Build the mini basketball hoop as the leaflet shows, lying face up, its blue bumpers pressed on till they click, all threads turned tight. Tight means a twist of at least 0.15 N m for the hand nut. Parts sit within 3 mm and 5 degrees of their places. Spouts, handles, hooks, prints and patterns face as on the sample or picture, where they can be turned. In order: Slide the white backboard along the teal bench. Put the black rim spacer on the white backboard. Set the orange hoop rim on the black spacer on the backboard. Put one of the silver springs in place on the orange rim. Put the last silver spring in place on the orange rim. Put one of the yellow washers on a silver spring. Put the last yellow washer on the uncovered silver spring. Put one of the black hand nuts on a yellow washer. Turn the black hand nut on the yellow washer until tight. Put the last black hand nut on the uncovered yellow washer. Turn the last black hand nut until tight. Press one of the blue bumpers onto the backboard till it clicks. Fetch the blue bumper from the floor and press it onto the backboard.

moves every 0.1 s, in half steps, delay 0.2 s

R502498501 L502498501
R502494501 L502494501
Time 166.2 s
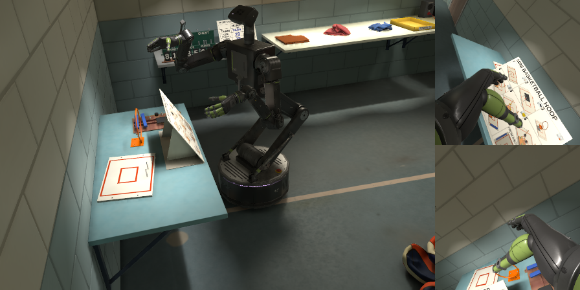C530 R408638771469527409405483527096t515488623i521606624m504606625r487607622l472604602e430691852 L477692687403515518516488598096t515512623i521394624m504394625r487393622l472396602e568742729

R502482501e500484500 L502482501e500484500
R502466501e500468500 L502466501e502466501
R502452501e500456500 L502452501e498456499
R502448501e498452496 L502448501e494456494
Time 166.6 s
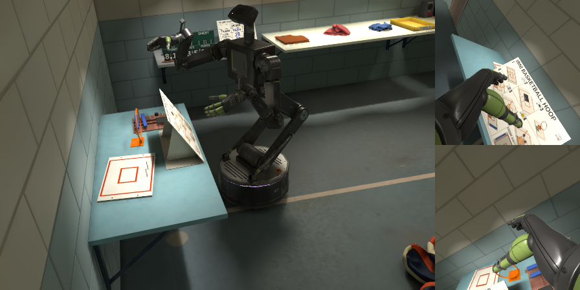C530 R408636771469527409405483527096t515488623i521606624m504606625r487607622l472604602e430689852 L477689687403515518516488598096t515512623i521394624m504394625r487393622l472396602e567741729

R502450501e498454496 L500448500e495456492
R502456501e500458500 L500456500e499458497
R501456503e500460500 L502458501e502460501
R501458503e500460500 L501458503e501460503
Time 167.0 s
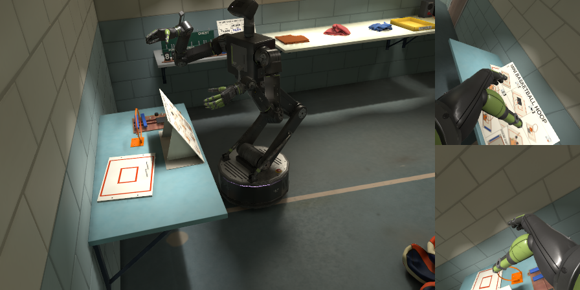C530 R408624771469527409405483527096t515488623i521606624m504606625r487607622l472604602e429677851 L477678687403515518516488598096t515512623i521394624m504394625r487393622l472396602e567729728

R502456501e500458500 L501456503e499458502
R503458502e501460503 L502458501e502460504
R503468502e503466507 L502468501e508462510
R502484501e503482507 L502484501e508476510
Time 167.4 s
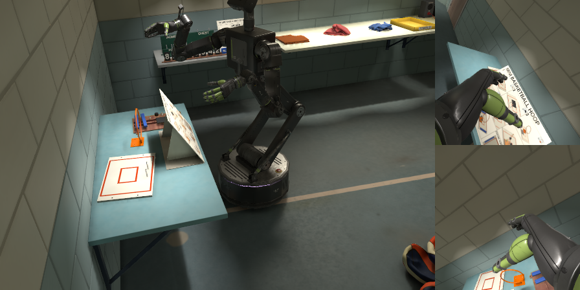C530 R408615771469527409405483527096t515488623i521606624m504606625r487607622l472604602e429668851 L476669687403515518516488598096t515512623i521394624m504394625r487393622l472396602e567720728

hold
hold
hold
hold
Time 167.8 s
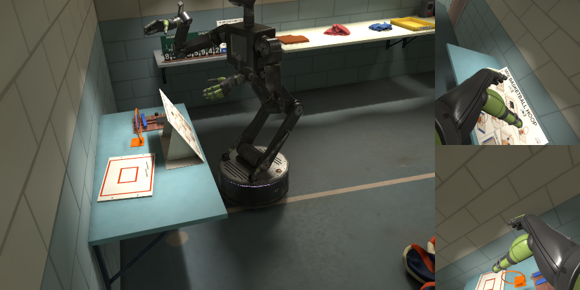C530 R408614771469527409405483527096t515488623i521606624m504606625r487607622l472604602e430666852 L476668687403515518516488598096t515512623i521394624m504394625r487393622l472396602e568717729

R503496502
B502503499
B507509495
B513517491
B519525487
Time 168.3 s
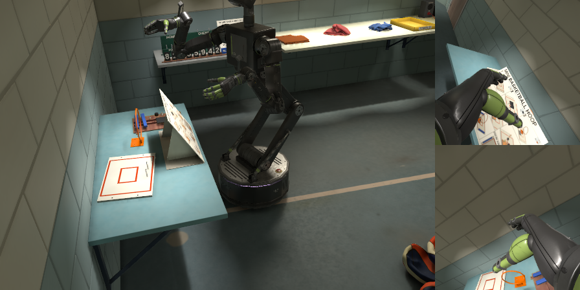C530 R408613771469527409405483527096t515488623i521606624m504606625r487607622l472604602e430666852 L476667687403515518516488598096t515512623i521394624m504394625r487393622l472396602e568717729

B524533484
B529539481
B533544479
B537548477
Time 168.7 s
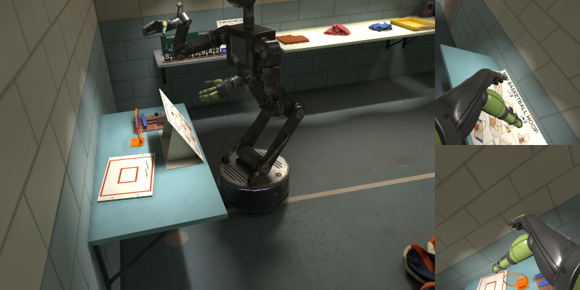C530 R405613762465527410406483531096t515488623i521606624m504606625r487607622l472604602e430666839 L470667675404515522520488597096t515512623i521394624m504394625r487393622l472396602e562717709

B540551474
B542553473
B542554472
B542554473
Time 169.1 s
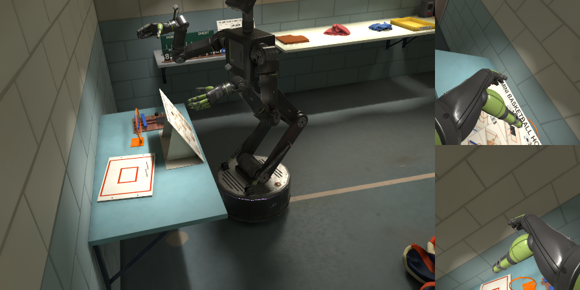C530 R399613746459527413409483538096t515488623i521606624m504606625r487607622l472604602e430666821 L457667654406515529528488595096t515512623i521394624m504394625r487393622l472396602e551717681

B541554473
L503496503 B539552474
B536548476
B534543478
